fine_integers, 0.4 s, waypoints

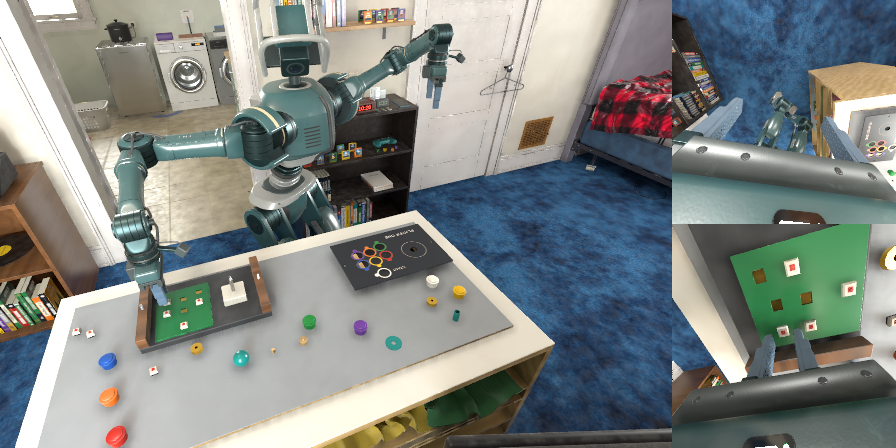R 63 -644 924, 1 0 -100, 79 -62 1, 27. L 370 347 1172, 0 0 -100, 50 -86 0, 110. Base. Camera 761 -941 1573, -43 69 -58, 85 52 -2
6308,-64370,92359,28205,13766,81,2725,37039,34688,117249,30297,8158,10,11000,0,0,0

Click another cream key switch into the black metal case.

794,-71181,96152,28218,13747,64,2727,37036,34696,117238,30295,8158,10,11000,0,13,2
